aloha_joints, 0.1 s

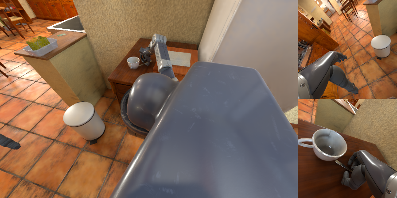R joints 94 65 -34 51 52 -74 -29, 279 -788 0, 3 -2 -100, 80 -61 4, 12, tips 17 28 106, 17 66 108, 6 44 74, -9 40 66, -21 39 60. L joints 2 112 -79 87 74 -99 83, 457 -73 186, 0 0 -100, -100 0 0, 96, tips 15 12 123, 21 -106 124, 4 -106 125, -13 -107 122, -28 -104 102. Torso joints 543. Camera 53 -77 471, 17 -62 -76, -96 -27 0
[0.035, 1.954, -1.374, 1.525, 1.297, -1.729, 1.448, 1.00, 0.015, 0.012, 0.123, 0.021, -0.106, 0.124, 0.004, -0.106, 0.125, -0.013, -0.107, 0.122, -0.028, -0.104, 0.102, 1.641, 1.138, -0.601, 0.890, 0.900, -1.292, -0.500, 0.13, 0.017, 0.028, 0.106, 0.017, 0.066, 0.108, 0.006, 0.044, 0.074, -0.009, 0.040, 0.066, -0.021, 0.039, 0.060, 0.543]

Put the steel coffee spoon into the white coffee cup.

[0.034, 1.954, -1.374, 1.525, 1.297, -1.729, 1.448, 1.00, 0.015, 0.012, 0.123, 0.021, -0.106, 0.124, 0.004, -0.106, 0.125, -0.013, -0.107, 0.122, -0.028, -0.104, 0.102, 1.640, 1.134, -0.600, 0.887, 0.899, -1.287, -0.504, 0.13, 0.017, 0.028, 0.106, 0.017, 0.066, 0.107, 0.006, 0.044, 0.074, -0.009, 0.039, 0.065, -0.021, 0.039, 0.059, 0.543]
